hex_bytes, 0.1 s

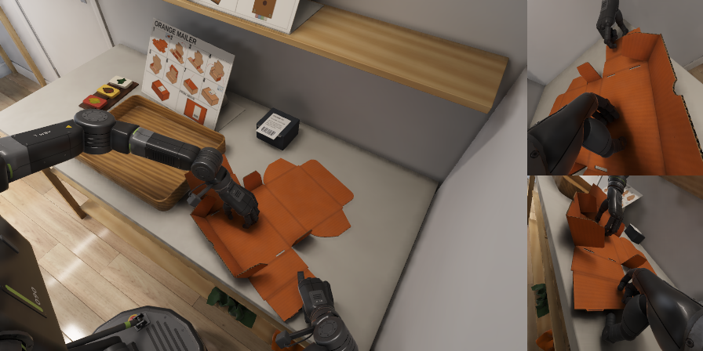R 112 888 289, -3 98 21, -15 -21 97, 30, tips 17 16 107, 16 78 108, 6 43 74, -9 40 66, -21 39 60. L -71 875 519, -7 100 4, -90 -8 43, 37, tips 15 -21 125, 21 -73 125, 4 -73 125, -12 -73 122, -27 -75 109. Base. Camera 894, 1 78 62, 100 -1 0

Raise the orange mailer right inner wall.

8067F9800800800800B227F3803800800800800800800800800800800800800800800800800800800800821800800800800800800800800800800800800800800800800800800
